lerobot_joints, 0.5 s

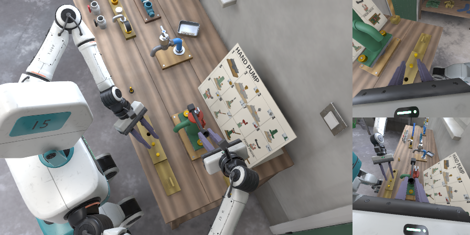R joints 106 59 -86 91 -44 73 -49, 495 -159 308, 10 76 -65, 99 -13 0, 22. L joints 108 37 -124 135 -130 30 52, 357 -12 75, 23 -61 -75, -92 -38 2, 40. Torso joints 292. Base. Camera 212 -410 1375, 20 31 -93, 85 -53 1
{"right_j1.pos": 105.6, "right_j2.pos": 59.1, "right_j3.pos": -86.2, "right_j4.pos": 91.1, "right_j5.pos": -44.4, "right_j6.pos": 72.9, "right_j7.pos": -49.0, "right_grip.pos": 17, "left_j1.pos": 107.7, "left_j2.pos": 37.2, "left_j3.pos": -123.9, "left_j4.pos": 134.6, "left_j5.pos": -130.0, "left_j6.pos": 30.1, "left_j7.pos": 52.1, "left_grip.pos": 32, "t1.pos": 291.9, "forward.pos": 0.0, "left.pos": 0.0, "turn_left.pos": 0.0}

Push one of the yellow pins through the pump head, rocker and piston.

{"right_j1.pos": 104.6, "right_j2.pos": 59.1, "right_j3.pos": -86.1, "right_j4.pos": 90.9, "right_j5.pos": -43.9, "right_j6.pos": 72.3, "right_j7.pos": -49.7, "right_grip.pos": 9, "left_j1.pos": 107.5, "left_j2.pos": 36.9, "left_j3.pos": -124.0, "left_j4.pos": 134.2, "left_j5.pos": -130.1, "left_j6.pos": 30.2, "left_j7.pos": 51.9, "left_grip.pos": 32, "t1.pos": 291.7, "forward.pos": -0.1, "left.pos": -0.1, "turn_left.pos": 0.0}
